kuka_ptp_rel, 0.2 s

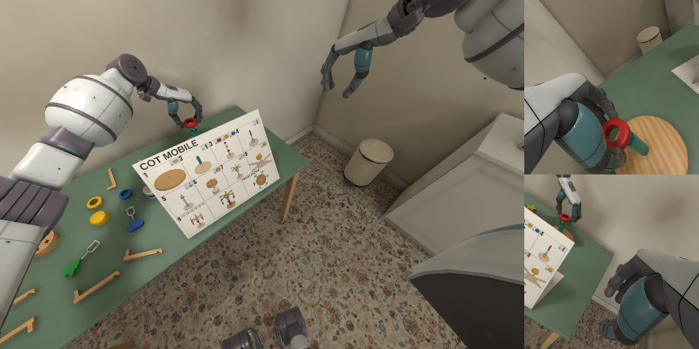R joints 74 84 -28 120 87 -70 12, 617 -408 362, 0 0 -100, 92 39 0, 38, tips 21 29 153, 34 87 154, 9 87 154. L joints 95 23 -56 63 82 -71 -41, 913 56 156, 1 0 -100, -34 94 0, 49, tips 22 -23 153, 34 -94 155, 9 -91 154. Torso joints 407. Base. Head -20 54. Camera 215 -25 629, 55 -20 -81, -34 -94 0

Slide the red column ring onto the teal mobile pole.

R: PTP_REL {A1 -0.01, A2 -0.10, A3 -0.05, A4 -0.03, A5 -0.09, A6 -0.04, A7 0.01}
L: PTP_REL {A1 -1.11, A2 0.22, A3 -0.32, A4 0.75, A5 -0.39, A6 0.71, A7 0.28}
L: GRIP(34.5)
